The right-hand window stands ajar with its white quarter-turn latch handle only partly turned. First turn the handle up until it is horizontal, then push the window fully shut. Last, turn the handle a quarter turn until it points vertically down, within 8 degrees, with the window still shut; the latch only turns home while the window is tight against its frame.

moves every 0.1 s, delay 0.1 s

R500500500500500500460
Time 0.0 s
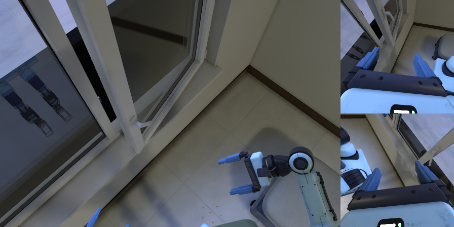C565 R544715294418556492465461585094e611718236 L453725263522557579586528456094e468707149

R496504505500501500500
R489510513501504500500
R479518524502507500500
R471525533503510500500
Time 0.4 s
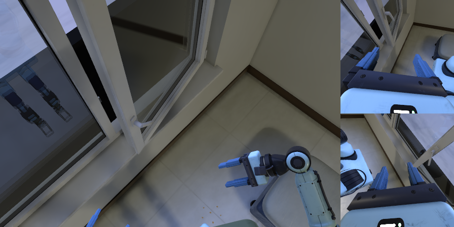C565 R541718298417556495468460586054e610717236 L453725263522557579586528456094e468707149

R466530539503511499500
R465532541504512499500
R464532541504513499500e488489514
R464531541504513500500
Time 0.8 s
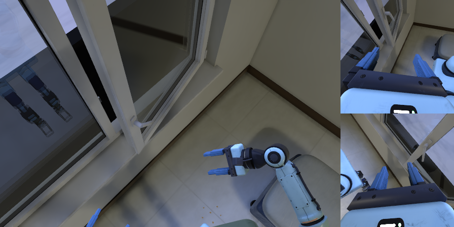C565 R531728310418557507478457587054e606714239 L453725263522557579586528456094e468707149

R464531541504513500500
R464531542504513499500
R464531542504513499500
R464531541504513499500
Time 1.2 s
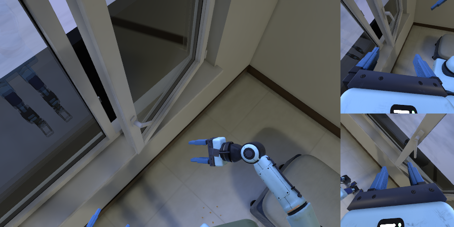C565 R516740327422557524492453588054e599708247 L453725263522557579586528456094e468707149

R464531541504513499500
R463531541504513499500
R463530541504513499500
R462530540503513499500
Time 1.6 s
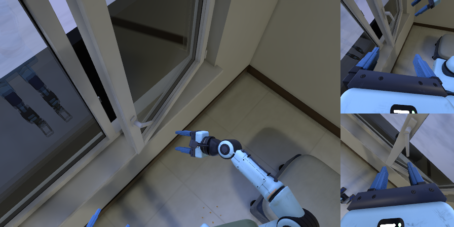C565 R505750340426557536503449586054e591704255 L453725263522557579586528456094e468707149

R462529540503513498500
R462529540503513498500
R460528539504513498500
R459527538504513499500
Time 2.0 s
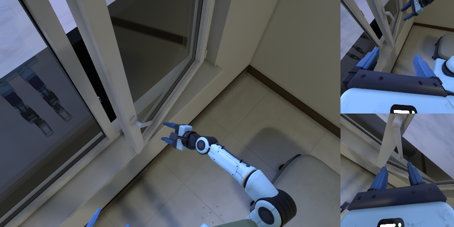C565 R492760354435558549515446583054e576701268 L453725263522557579586528456094e468707149

R460524533503511499500
R465519528502508499500
R472513520502505499500
R481508513
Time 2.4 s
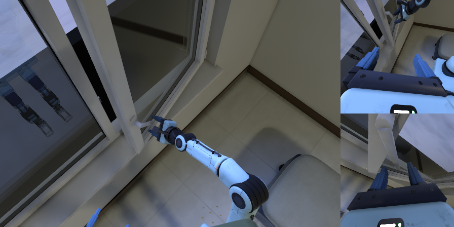C565 R478769367442557559524443579054e555703280 L453725263522557579586528456094e468707149

R489505507
R495502503500500501500
R498501501
hold
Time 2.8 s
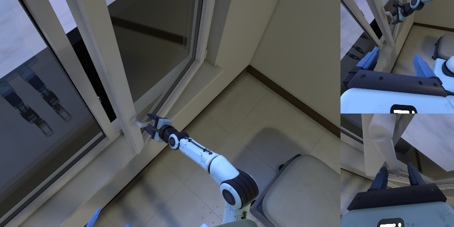C565 R475771368443557559525443578054e552704282 L453725263522557579586528456094e468707149

R500499500
hold
hold
R500500500500500500460
R500500500500500500460
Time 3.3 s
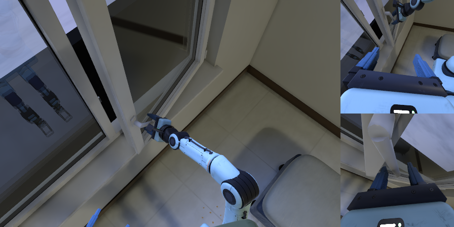C565 R475770368443556559525443578054e552704282 L453725263522557579586528456094e468707149

R500500500500500500460
hold
hold
hold
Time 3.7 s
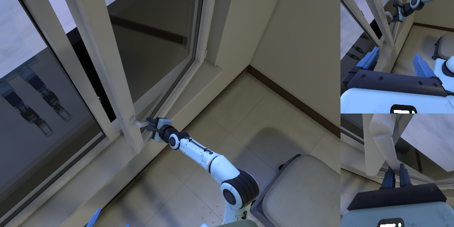C565 R475770368442557559525443578017e552704282 L453725263522557579586528456094e468707149

R501499502502501499500
R505495506508501496500
R509491511514501493500
R512485516521501489500
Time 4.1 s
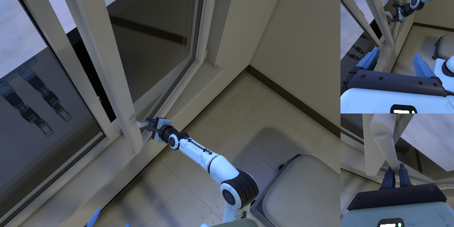C565 R475770368443556560524442578017e552704282 L453725264522557579586528456094e468707149

R513480520525501487500
R513478520527501486500
R511476519527501486500
R510475517527501486500e480496484
